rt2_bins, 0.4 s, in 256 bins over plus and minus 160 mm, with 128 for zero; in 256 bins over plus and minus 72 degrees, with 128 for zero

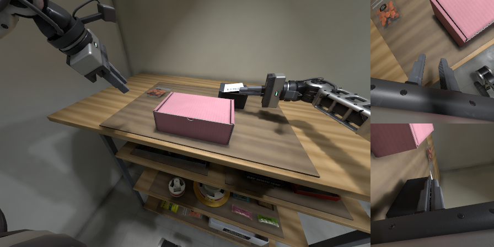R 628 -36 102, 9 98 -15, 1 15 99, 0. L 396 312 166, 52 -12 -85, -68 -66 -32, 26. Base. Camera 122 28 295, 75 25 -61, 32 -95 0

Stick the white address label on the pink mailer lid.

0 135 129 155 128 128 128 255 129 127 128 128 128 128 194 128 128 128
